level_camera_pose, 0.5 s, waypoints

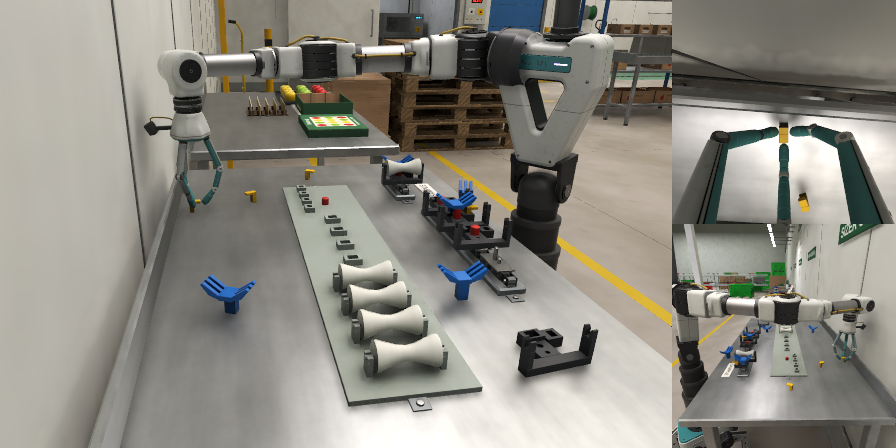R -314 410 1178, 1 100 0, 26 -1 97, 21, tips 0 -16 199, 15 8 199, -15 9 199. Base. Camera 438, 1 37 93, 100 -2 0
R422603544501600500526499597021t500500500i500500500m500500500 B500500500

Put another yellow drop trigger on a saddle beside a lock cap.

R422603544501600501526499597001t500505499i496497499m503498499 B500501500
